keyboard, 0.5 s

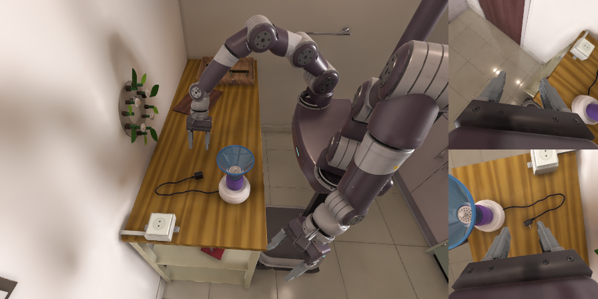R -114 670 620, -8 93 -36, -100 -6 8, 56. L 138 621 167, -52 82 -26, -44 1 90, 70. Base. Camera 897, -1 75 66, 100 1 0

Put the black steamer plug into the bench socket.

R> a22 f95 w14 i11 q14 l2
